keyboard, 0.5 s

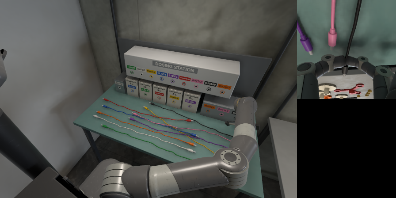R 568 802 535, 31 94 -13, 51 -4 86, 0, tips 0 -13 158, 30 114 165, 0 8 161, -30 103 173. Base. Camera 1648, -1 65 76, 100 2 0

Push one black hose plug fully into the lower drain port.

> r14 thumb 0 -10 9 index 0 -12 7 middle 0 15 15 ring 0 -6 3
